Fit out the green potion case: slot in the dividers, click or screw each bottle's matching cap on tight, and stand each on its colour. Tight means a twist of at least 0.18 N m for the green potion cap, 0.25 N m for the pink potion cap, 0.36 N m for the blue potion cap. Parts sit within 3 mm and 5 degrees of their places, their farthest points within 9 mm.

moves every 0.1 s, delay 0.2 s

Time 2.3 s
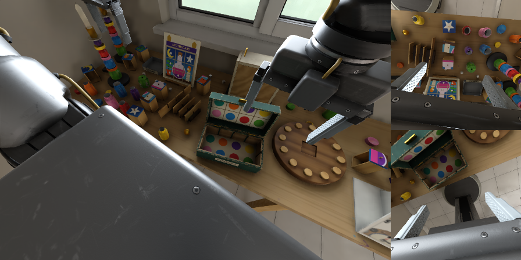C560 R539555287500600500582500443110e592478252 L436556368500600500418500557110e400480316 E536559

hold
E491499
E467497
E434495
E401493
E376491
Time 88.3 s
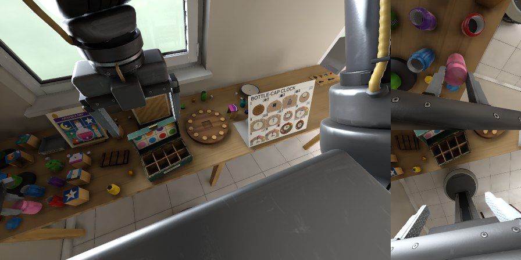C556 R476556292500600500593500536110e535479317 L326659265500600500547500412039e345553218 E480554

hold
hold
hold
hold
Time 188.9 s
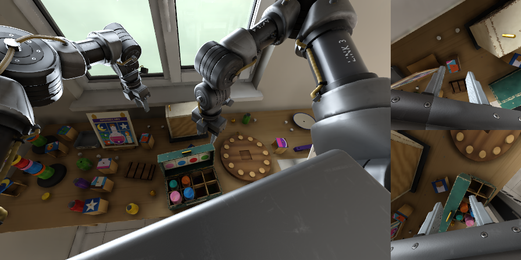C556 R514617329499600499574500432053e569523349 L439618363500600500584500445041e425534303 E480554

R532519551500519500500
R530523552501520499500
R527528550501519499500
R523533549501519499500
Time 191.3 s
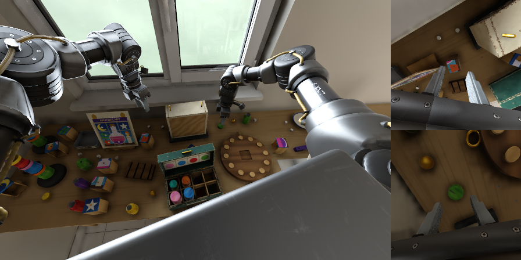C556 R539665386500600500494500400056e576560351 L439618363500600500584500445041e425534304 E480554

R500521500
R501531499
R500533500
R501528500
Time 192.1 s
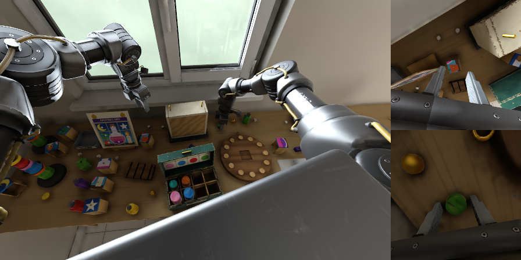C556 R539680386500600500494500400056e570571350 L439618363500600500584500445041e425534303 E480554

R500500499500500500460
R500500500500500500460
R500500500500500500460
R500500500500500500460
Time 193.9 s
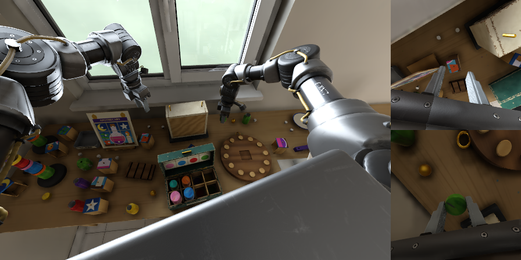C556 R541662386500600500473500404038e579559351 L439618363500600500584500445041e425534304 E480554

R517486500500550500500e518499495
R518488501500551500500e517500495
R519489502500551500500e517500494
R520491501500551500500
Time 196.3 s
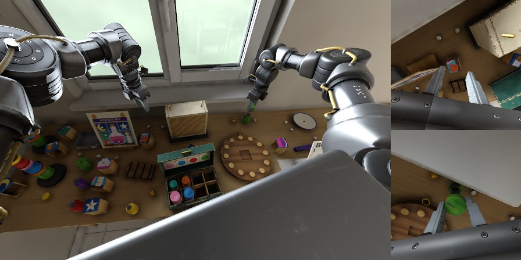C556 R579647396500600500574500567038e601557344 L439618363500600500584500445041e425534303 E480554

R499518500506500506500
R500526499509500508500
R501527499510500509500
R502523497509500507500
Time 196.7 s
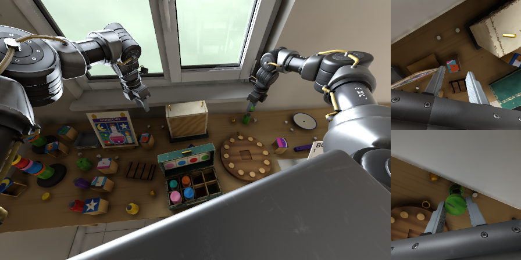C556 R579650396497600504574500567038e605559342 L439618363500600500584500445041e425534303 E480554

R503516496506500505500
R502510497
R501507498
R499505500
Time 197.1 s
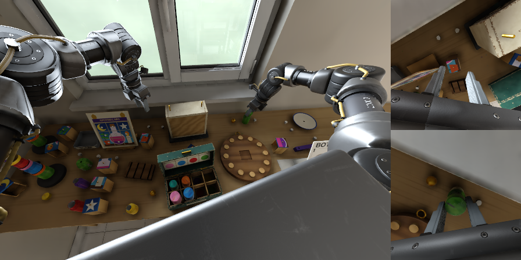C556 R580660395487598515574500567038e613564336 L438618363500600500584500445041e425534303 E480554

hold
R498501501
R498501502499500499500
R497501503496500497500
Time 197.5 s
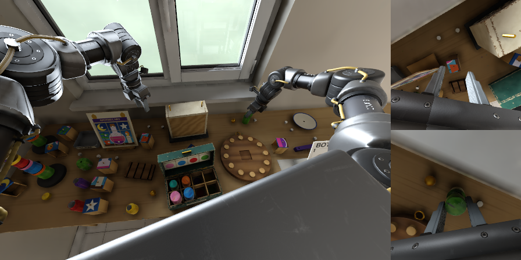C556 R580662395486598515574500567038e614566335 L439618363500600500584500445041e425534303 E480554

R498501502494500495500
R498501501493500494500
R500501500492500492500
R500501500492500493500
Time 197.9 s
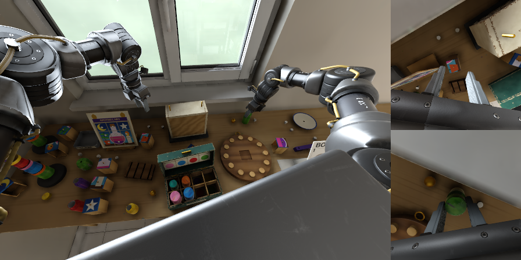C556 R579663396491599510574500567038e606566340 L439618363500600500584500445041e425534303 E480554

R499502500493499495500
R499503501495498497500
hold
R499503502497498499500
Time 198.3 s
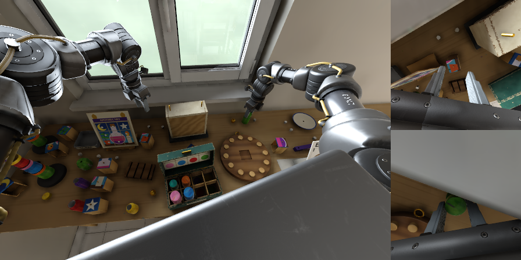C555 R580663396498600503575499566038e600566344 L439618363500600501584500445041e425534304 E480554

R497503502 L499501501
hold
R497502502 L500501502
hold
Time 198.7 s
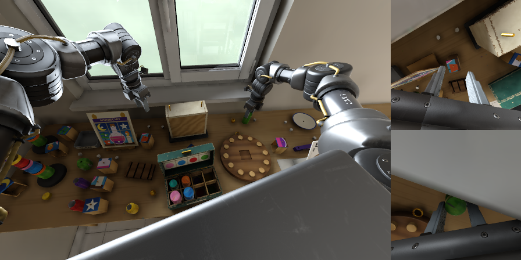C555 R580663396501600503576498565038e599566344 L438618363500600501584500445041e425534304 E480554

R498504502
R497507502
R497510502
R498512502
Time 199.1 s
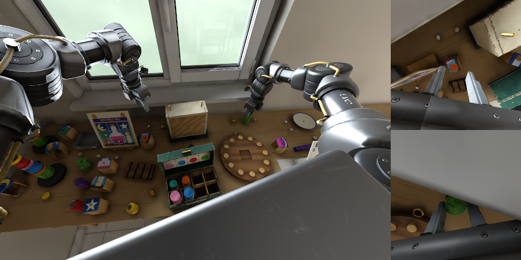C556 R580663396500600503576498565038e599566344 L439618363500600501584500445041e425534304 E480554

R499510502497503501500 L500502503
R499510502496512501500
R499510502497525501500e490506503
R499510501498539502500e494508501
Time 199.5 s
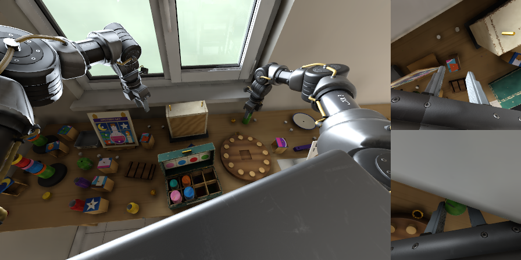C555 R580664397501600502578497563038e597568345 L439618364500600501584500445041e425534305 E480554

R499510501500548501500e498510498
R500510500500552501500
R499510500500547500500
R500510500499535500500
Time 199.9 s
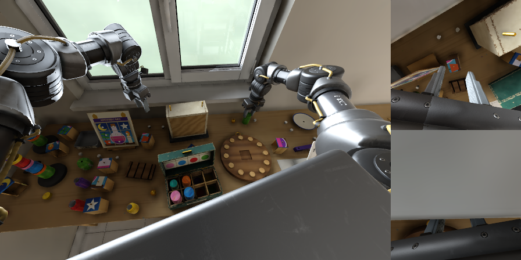C555 R580665397500600500597499522038e596569345 L439618363500600501584500445041e425534305 E480554

R500505501499522500500
R500498501500511501500
R500490501
R501483500
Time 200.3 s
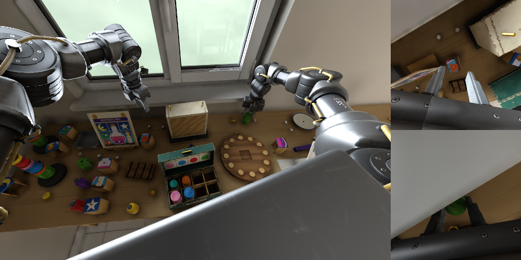C556 R580665396501600500596499471038e597572344 L439618363500600501584500445041e425534304 E480554

R500482500
hold
hold
R500500501
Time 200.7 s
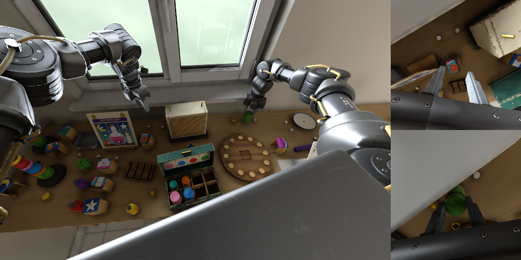C556 R579660396500600500595500469038e599569343 L438618363500600500584500445041e425534303 E480554

hold
hold
hold
hold
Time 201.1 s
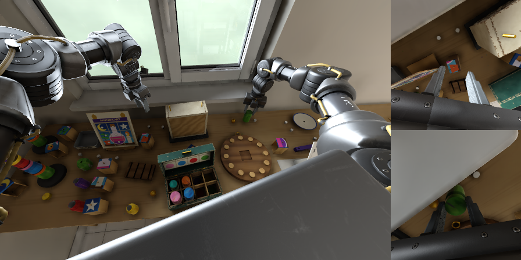C556 R580659396500600500595500469038e599569343 L439619363500600500584500445041e425534303 E480554

hold
hold
R501490499 L504499494499504496503
R500480499500499500500 L508498487497508491508
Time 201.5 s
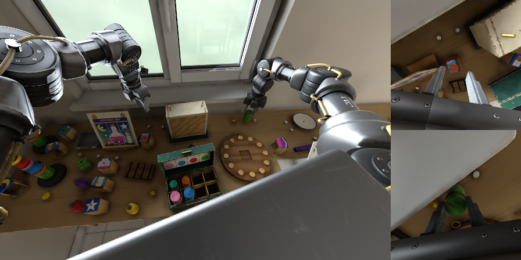C556 R580659396500600500595500469038e599569343 L439618363500600500584500445041e425534304 E480554

R498472498500495500500e507481501 L513495478496514485500
R494472495499489499500e505477501 L519494470495520479512
R490477491499480499500e505474501 L525492461496525472500
R487483488500471500500e506473501 L529491455498528466508
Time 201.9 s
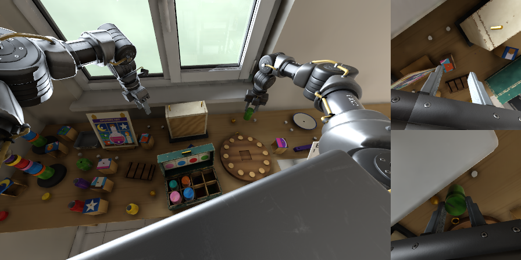C556 R579653395500600500596500471038e601565342 L442618359511599497577490437049e418533302 E480554

R483485485500462500500e505471500 L531488452501529462500
R480484481499456500500e504476500 L532486450504529460506
R478483478499451500500e504481499 L532485450507527458500
R478483478499450501500 L531484451510523457500
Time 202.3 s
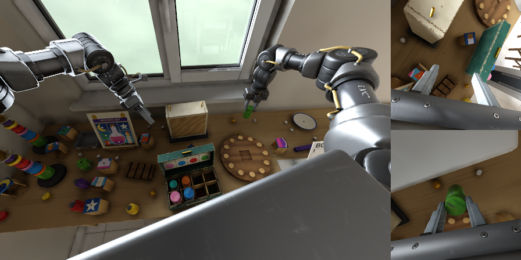C556 R575645391501600500600499509038e604554343 L453614342548586484538463415066e397537295 E480554

R476484479500449501500 L530484452512519457500
R476487477500448500500 L527486453513516458500
R475486477500448500500e494481502 L522486461512512462500
R475485478499449500500e492477503 L518488468511508469500
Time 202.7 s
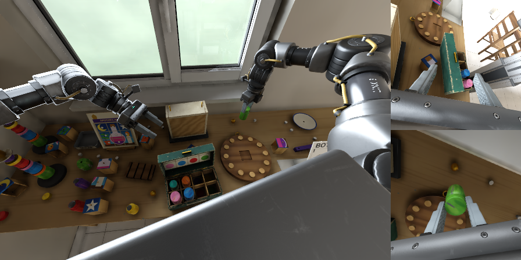C556 R565638381500600500564500577038e605547342 L468608321583547471483473405072e377559282 E480554

R476486478499449500500e491480503 L513492477508504478500
R477488477499449500500e491486503 L509495485505502485500
R476488477500448500500 L505497493502501492500
R476488477500449500500
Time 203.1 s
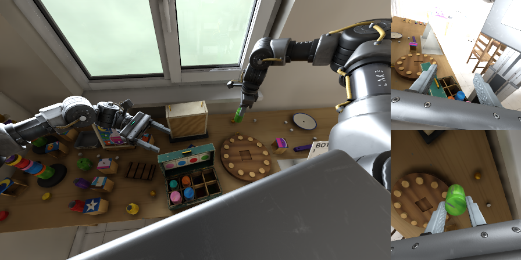C556 R556633373500600500507500600038e603540343 L474604310592520467468496406072e374570276 E480554

R475487477499449500500 L500500499500500499500
R475487477499449500500e486485504
R475487477499449500500
R477488479500452500500
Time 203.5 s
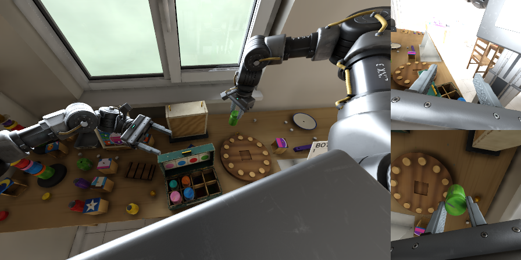C556 R547628364501600500439500579038e598536344 L475603308593514467466500406072e373573275 E480554

R485493486500469500500
R494497494499487501500
R500500499499498501500
hold
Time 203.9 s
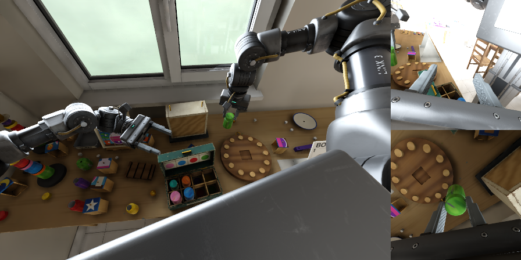C556 R538623356501600500404501529038e593530346 L475602308593514467467500406072e373573275 E480554

hold
hold
hold
R499500500
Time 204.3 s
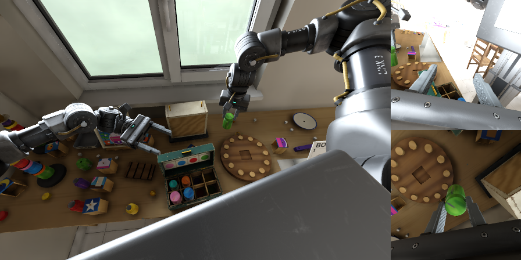C556 R538623355500600499404500527038e593530345 L475602308593514467467500406072e373573274 E480554

hold
hold
hold
R490495491500480500500
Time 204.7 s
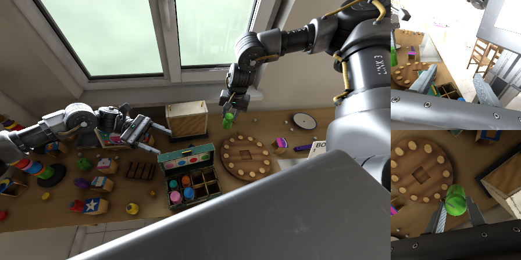C556 R538623355500600499404500527038e593531346 L475602308593514467467500406072e373573274 E480554

R481490482500460500500
R475487477500449500500e477486505
R475487477500449500500e476484504
R475487477500449500500e475484503
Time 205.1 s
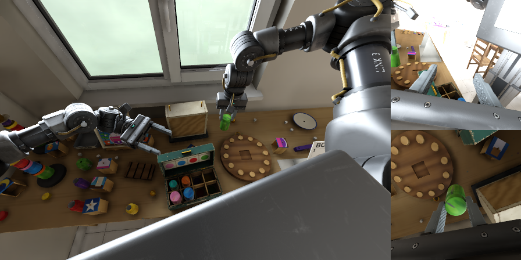C556 R533621351500600500400500492038e589529346 L475602308593514467467500406072e373573274 E480554

R476487477500449500500e474485502
R476487477499449500500e475486502
R476486477499449501500e476488501
R476487477499449500500e473486500
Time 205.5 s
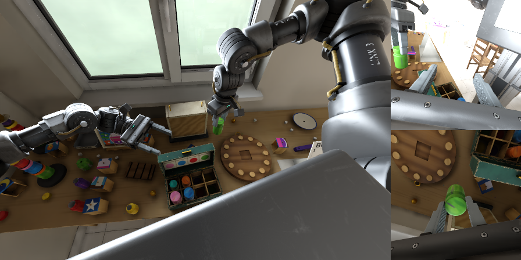C556 R523616341501600500430501428038e579523347 L475603308593514467467500406072e373573275 E480554

R476486478500449500500 L500500500
R476487478500449500500
R476487477499449501500
R476487477499449501500e472486495
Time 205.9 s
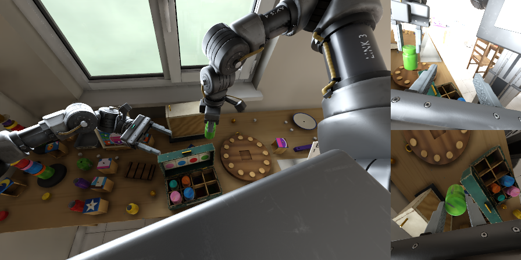C556 R514610332501600500495500400038e568517347 L475603308593514467467500406072e373573275 E480554

R476486477499449500500
R476486477500449500500
R476486477500448500500
R476486478500448501500
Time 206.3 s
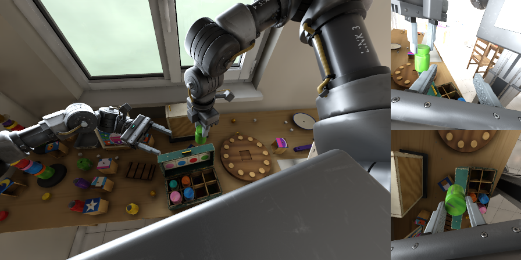C556 R504605322501600500562499422038e556512345 L475603308593514467466500406072e373573275 E480554

R476486478499449500500e473486489
R476486478499450500500e473485488
R478487479499452500500e475486487
R480488481500458501500
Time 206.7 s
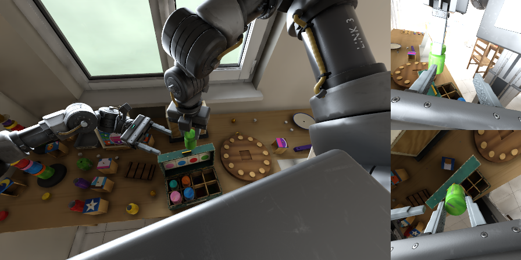C556 R495599313501600500598499482038e545506342 L475603308593514467467500406072e373573275 E480554

R484490485500465501500
R489493489500475500500
R493496493499483500500
R496498497500492500500
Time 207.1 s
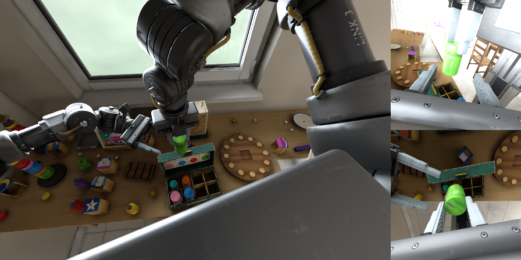C556 R487595306500600500593500537038e537502337 L475603308593514467467500406072e373573275 E480554

R498499499500497500500
hold
hold
hold
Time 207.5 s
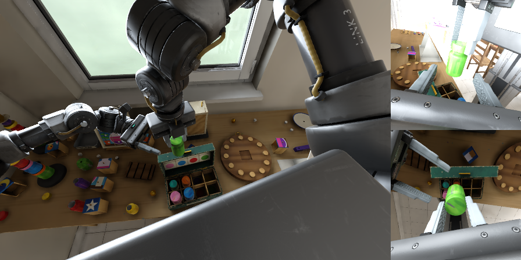C556 R486594305501600500588500547038e534501335 L475603308593514467467500406072e373573275 E480554

hold
R501500500
hold
R501500500
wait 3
L507501498
L514502496
L523503493
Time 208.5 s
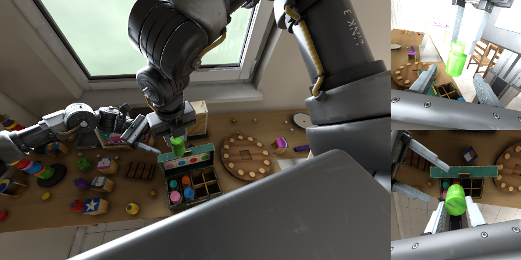C556 R486594305501600500588500547038e534501336 L475603308593514467467500406072e373573275 E480554

R501500500 L528503491499500500500
L527503491
L523503492
L517502494
